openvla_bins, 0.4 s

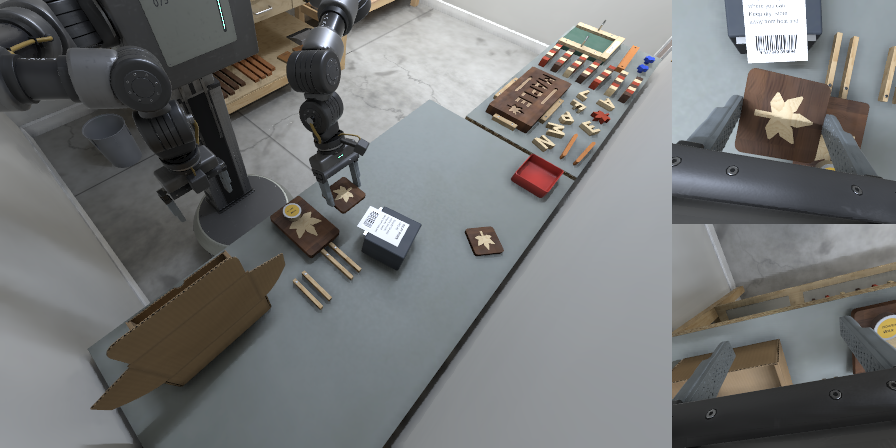R -297 -53 688, -4 54 84, 70 -58 41, 110. L 20 -82 770, 24 74 62, -72 56 -39, 83. Base. Camera 1594, 4 -54 -84

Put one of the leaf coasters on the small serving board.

128 128 128 128 128 128 255 79 162 122 129 126 125 169 128 128 128
